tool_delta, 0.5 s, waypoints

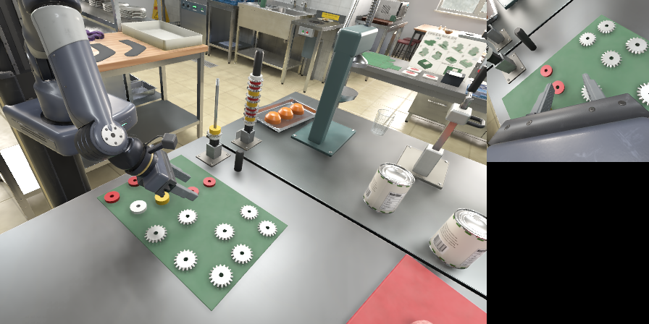R -84 448 469, 65 71 28, 40 0 -92, 58. Base. Camera 512, 7 61 79, 99 -11 0

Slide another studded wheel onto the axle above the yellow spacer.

R475543504500500500500 B500500500
